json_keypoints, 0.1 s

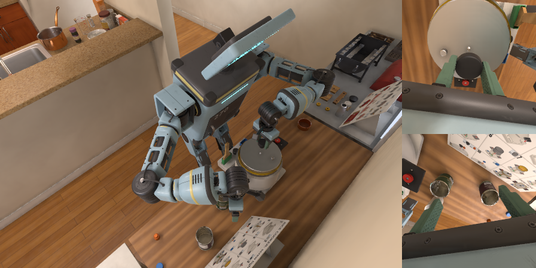R 440 -320 310, 0 0 -100, 71 -71 0, 100. L 323 0 293, 0 0 -100, -99 12 0, 42. Base. Camera 651 -603 1209, -49 37 -79, 67 74 -7
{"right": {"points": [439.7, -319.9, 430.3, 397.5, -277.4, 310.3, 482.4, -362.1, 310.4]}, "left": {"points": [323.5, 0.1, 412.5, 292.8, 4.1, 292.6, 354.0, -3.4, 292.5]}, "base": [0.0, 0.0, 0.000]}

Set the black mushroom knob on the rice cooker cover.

{"right": {"points": [439.9, -319.7, 430.3, 397.7, -277.1, 310.3, 482.6, -361.9, 310.3]}, "left": {"points": [323.6, 1.2, 385.5, 297.5, 4.6, 265.5, 349.5, -1.8, 265.5]}, "base": [-0.2, 0.1, 0.000]}
